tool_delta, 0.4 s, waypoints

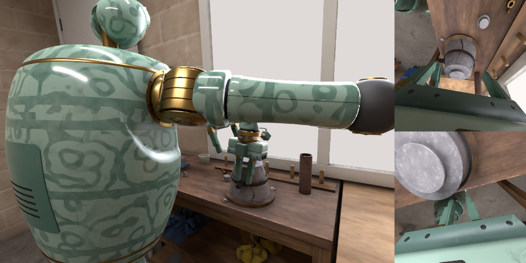R 126 270 581, -15 99 -5, 73 8 -67, 26. L 107 199 713, 28 91 -31, 74 0 67, 110. Base. Camera 371, -1 19 98, 100 7 0

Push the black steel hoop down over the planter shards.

R514549513528513522500 L475501538500500501500 B500500500
